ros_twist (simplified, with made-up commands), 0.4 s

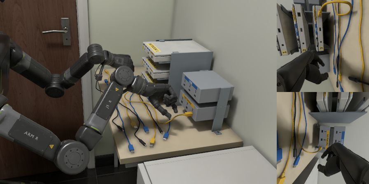R 681 -189 101, 45 -64 -62, 85 51 8, 11, tips 15 28 124, 15 66 125, 6 43 74, -10 41 66, -22 39 60. L 628 259 84, 41 67 -62, -88 46 -8, 13, tips 15 -27 125, 15 -67 126, 6 -43 74, -10 -40 66, -21 -40 59. Base. Camera 330 -893 576, 27 85 -46, 96 -28 4

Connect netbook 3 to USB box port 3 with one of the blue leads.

right_twist: {linear: {x: -0.015, y: -0.001, z: -0.036}, angular: {x: 0.00, y: 0.00, z: -0.95}}
right_gripper: {position: 0.012}
right_thumb: {thumb_x: 0.000, thumb_y: 0.000, thumb_z: 0.000}
right_index: {index_x: 0.000, index_y: 0.000, index_z: 0.000}
right_middle: {middle_x: 0.000, middle_y: 0.000, middle_z: 0.000}
right_ring: {ring_x: 0.000, ring_y: 0.000, ring_z: 0.000}
right_little: {little_x: 0.000, little_y: 0.000, little_z: 0.000}
left_twist: {linear: {x: 0.039, y: 0.097, z: -0.025}, angular: {x: -0.02, y: 0.00, z: 0.70}}
left_gripper: {position: 0.013}
left_thumb: {thumb_x: 0.000, thumb_y: 0.000, thumb_z: 0.000}
left_index: {index_x: 0.000, index_y: 0.000, index_z: 0.000}
left_middle: {middle_x: 0.000, middle_y: 0.000, middle_z: 0.000}
left_ring: {ring_x: 0.000, ring_y: 0.000, ring_z: 0.000}
left_little: {little_x: 0.000, little_y: 0.000, little_z: 0.000}
cmd_vel: {linear: {x: 0.000, y: 0.000}, angular: {z: 0.000}}
